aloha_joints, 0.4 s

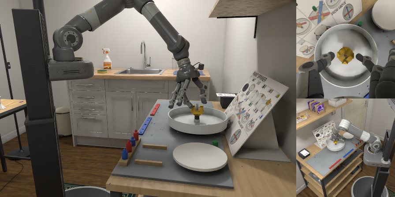R joints -12 52 -47 106 37 24 106, 588 -337 141, 14 -41 -90, -97 -23 -5, 65, tips 0 -46 176, 30 124 157, 0 42 178, -30 125 157. Torso joints 893. Base. Camera 33 -1181 416, 34 91 -25, 93 -36 -2
[-0.206, 0.905, -0.815, 1.853, 0.645, 0.425, 1.850, 0.43, 0.000, -0.046, 0.176, 0.030, 0.124, 0.157, 0.000, 0.042, 0.178, -0.030, 0.125, 0.157, 0.893, 0.000, 0.000, 0.000]

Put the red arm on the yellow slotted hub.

[-0.207, 0.906, -0.817, 1.853, 0.644, 0.425, 1.851, 0.49, 0.000, -0.053, 0.179, 0.030, 0.125, 0.158, 0.000, 0.050, 0.180, -0.030, 0.124, 0.157, 0.893, 0.000, 0.000, 0.000]
